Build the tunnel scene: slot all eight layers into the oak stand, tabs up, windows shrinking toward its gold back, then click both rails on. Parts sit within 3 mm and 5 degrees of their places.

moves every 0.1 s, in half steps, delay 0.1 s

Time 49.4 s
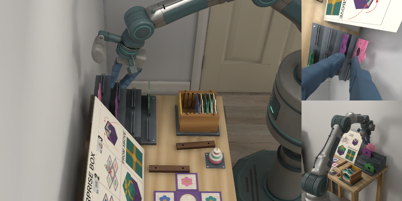C546 R475772527467594500406467500018e586696552

R452508496
R472520500
R490514500
hold
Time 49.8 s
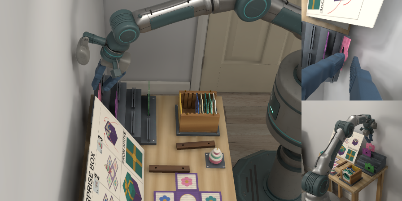C546 R465775526464593500407464499018e580704551

hold
hold
R502498502
hold
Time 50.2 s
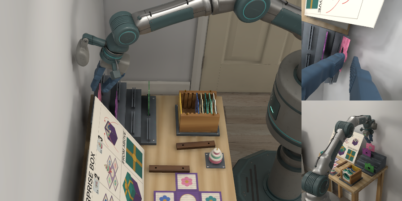C546 R465775526463593500407463499018e581704551

R502504504
R502518504498502500500
R502526506
R502524504
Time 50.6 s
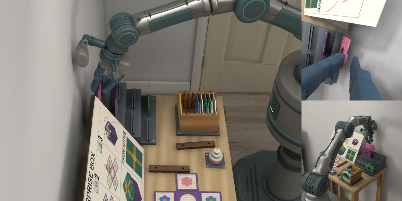C546 R465778526463593500407463500018e580705551

R504520504
R504516502500500502500
R504512502
hold
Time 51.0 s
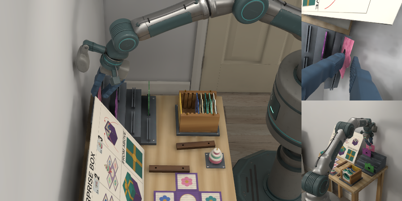C546 R465783526463593500407463500018e580705551

hold
R504496502500500500482
hold
hold
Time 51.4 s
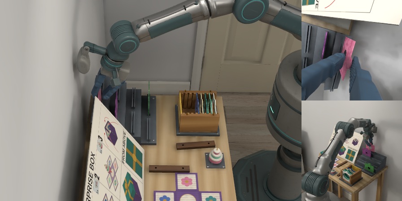C546 R465783526463593500407463500015e580705551

hold
hold
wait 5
R502496504
hold
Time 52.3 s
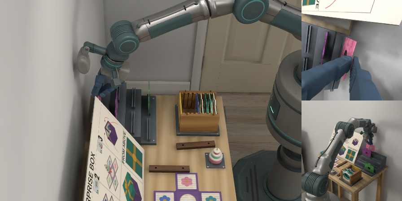C546 R465783526463593500407463500002e580705551

hold
hold
R504476502
R504452502
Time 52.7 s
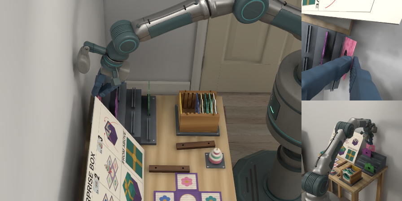C546 R465782527463593500407463500002e580704551

R504426502
R508416504
R530418508
R556430512500502498500
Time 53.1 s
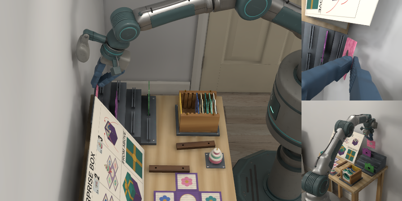C546 R466768527463593500407463500001e584698552

R584466516
R600504519500500496500
R604524519
R604526519500500494500
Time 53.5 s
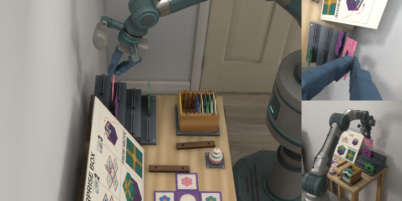C546 R484763530463593500407463500001e600681556

R604526519500500494500
R604526521
R604524521500500496500
R604524519500500494500
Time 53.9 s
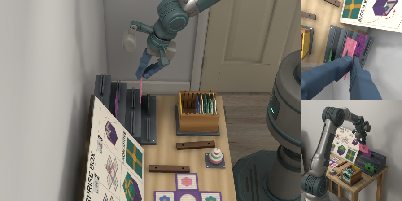C546 R507770534465594500406465500001e615670559

R604526519500500494500
R604528520500500494500
R602526520
R598524520500500496500
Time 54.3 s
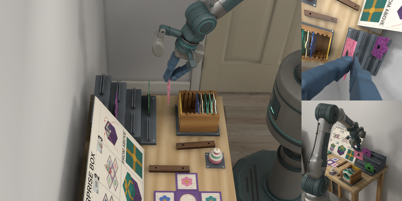C546 R529776538468595500405468500001e629663563

R584524516500500496500
R566526512
R540528508500500496500
R518526504
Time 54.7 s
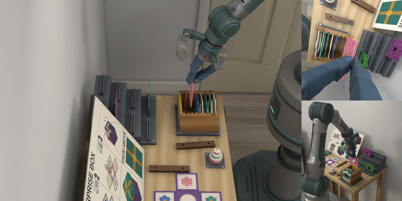C546 R546783541470595500405470500001e636661564

R506516502
R502504502
hold
hold
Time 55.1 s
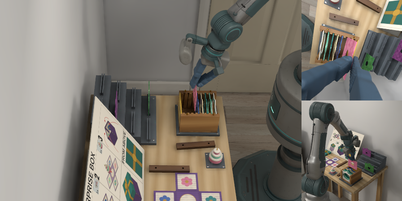C546 R546785541470596500404470500001e634661564

R502504502
R502510502
R502516502
R502520502
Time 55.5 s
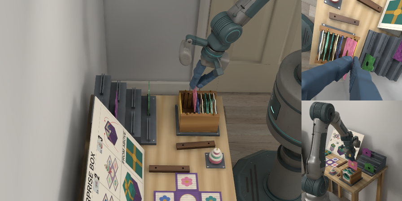C546 R546787541471596500404471500001e633662564

R502530502500498500500
R502536502500498496500
R502540502500500486500
R504542502500500476500
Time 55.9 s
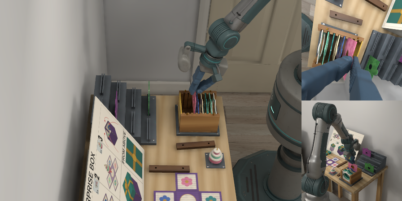C546 R546795542475597499403475500001e626665562

R504542502500500472500
R506538500500500472500
R504532500500500478500
R502522502500500486512
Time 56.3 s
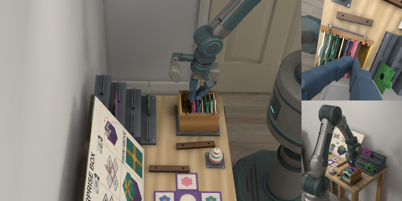C546 R547803542495600500400495500001e614670560

R502510502500500494500
hold
R506500500500500498500
hold
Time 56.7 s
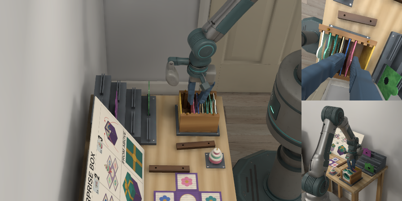C546 R547805542498600500400498500018e612672559

hold
hold
R498474502
R488454504500500502500
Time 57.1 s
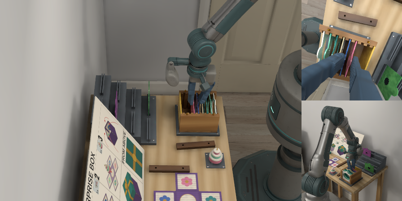C546 R546802542498600500400498500018e613671560

R466454514500500508500
R440466526500500514500
R418480538500500518500
R404490544500500522500
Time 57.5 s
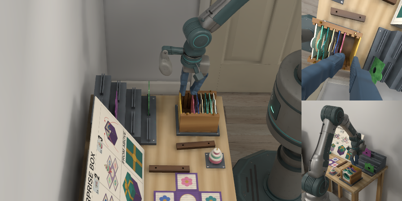C546 R535796546489599500401489499018e613671562

R400494546500500524500
R404494542500500524500
R418500534500500522500
R434510526500500516500
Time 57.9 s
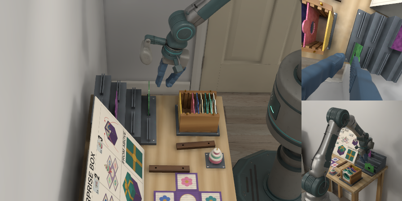C546 R512796555473596499404473500018e606675566

R456520514500502510500
R474524506
R488514502
hold
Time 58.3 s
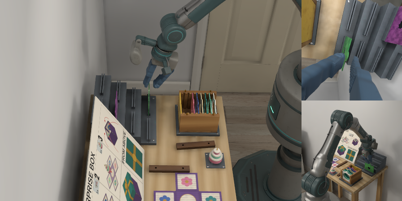C546 R507801557470595500405470500018e600679566

hold
hold
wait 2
R502498500
R502498498
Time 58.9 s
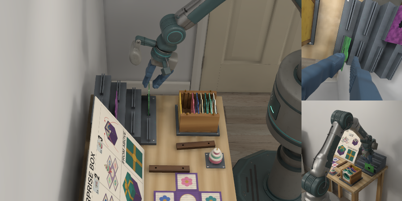C546 R507801557470595500405470500018e600679566

hold
R502498500
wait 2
R502512502
R504524502502498500500
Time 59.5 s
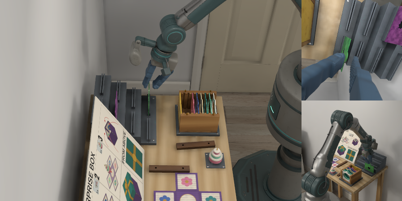C546 R507801556470595500405470500018e600680566

R504526502
R504520500
R502518500
R502514500
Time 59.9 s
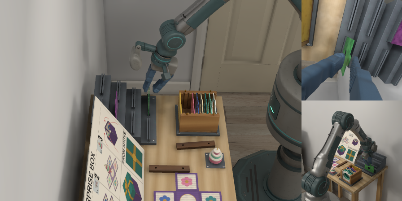C546 R507807556470595500405470499018e597682565

R502506500
hold
hold
R502498502500500500482
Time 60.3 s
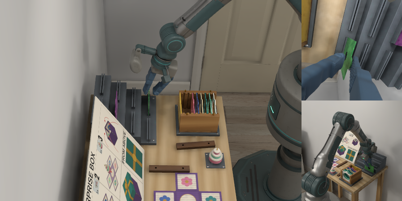C546 R507809556470595500405470499018e597682565

hold
hold
hold
hold
hold
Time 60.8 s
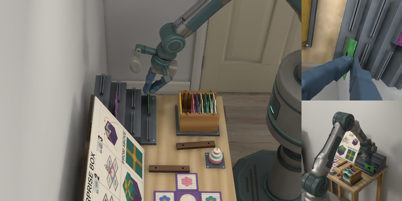C546 R507809556470595500405470499001e596682565

hold
hold
R502478500
R504456500
R508434500
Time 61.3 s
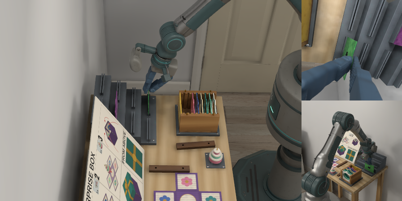C546 R507804556470595500405470499001e599680565

R514422496
R536422486
R560434476
R580452468
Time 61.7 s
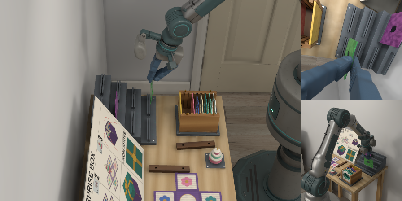C546 R514789553470595500405470499001e611672565

R588466462500502498500
R592474460
R590476462
R578484468498500496500
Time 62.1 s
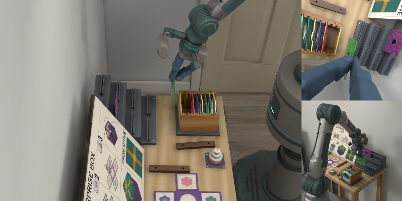C546 R533783545470595501405470500001e627664564

R562494476
R538510486
R520520494
hold
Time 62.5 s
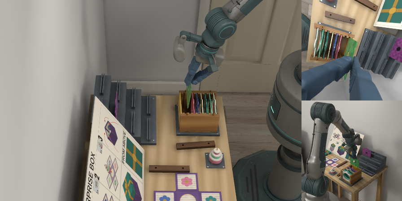C546 R542784541471596500404471500001e632662563

R504504500
hold
hold
R502500502500500498500
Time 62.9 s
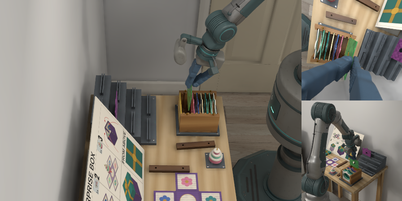C546 R543785541471596500404471500001e631662563

R502502504500500494500
R502502504500500492500
R504502502500500494500
R502512502
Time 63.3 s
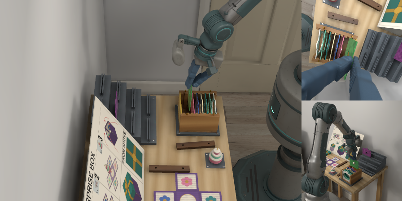C546 R543786542476597500403476500001e629663563

R502522502
R502534502500500498500
R502542502500500494500
R504554502500500482500
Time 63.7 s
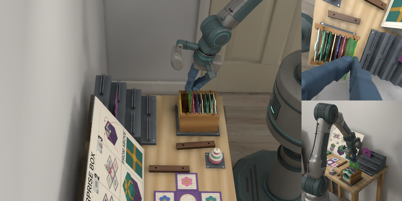C546 R543795542480598500402480500001e624665562

R504558500498500474500
R504550500498498476500
R506532502500498482512
R504516502500500490500
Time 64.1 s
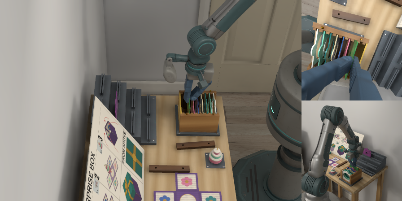C546 R544804542496600500400496500001e612672559

hold
hold
hold
hold
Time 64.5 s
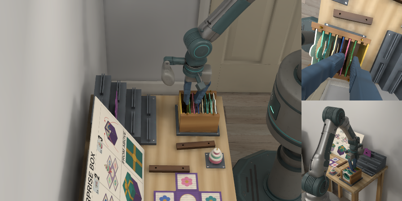C546 R544805542497600500400497500018e611673559

hold
R496474502
R488452500
R468446494500500504500
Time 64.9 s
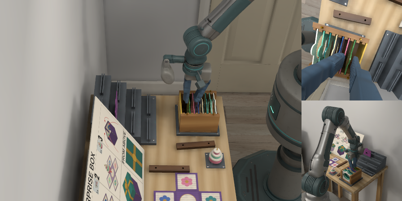C546 R542800542497600500400497500018e613671560

R442454488500500510500
R418460480500500514500
R404464476500500516500
R398466474500500516500
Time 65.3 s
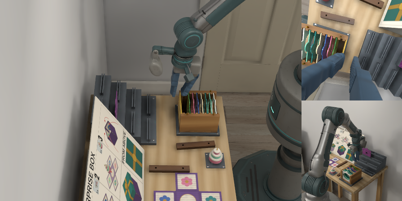C546 R522790537487599500401487500018e609674559

R398464474500500518500
R398464474500500518500
R398464474500500518500
R396466474500500518500
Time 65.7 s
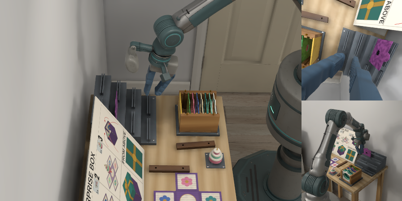C546 R503784532477597500403477500018e601680555

R400468476500500518500
R414478480500500516500
R430492486500500514500
R452510494
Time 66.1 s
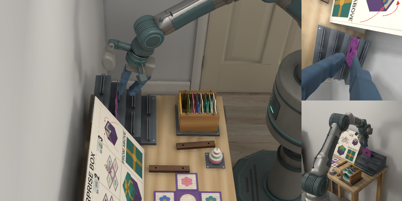C546 R483780527467594501406467500018e592689552

R472520498
R488514502
hold
hold
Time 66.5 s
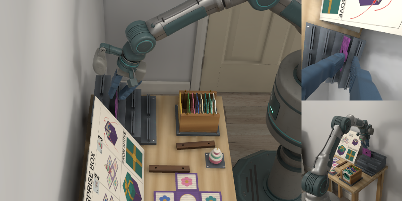C546 R479783526466594501406466500018e589693552

hold
hold
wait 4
R502510502498500502500
R502524502
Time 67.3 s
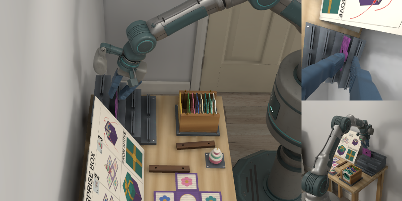C546 R479784526465594500406465500018e589693552

R504526502
R504522502
R504518502
R504514502
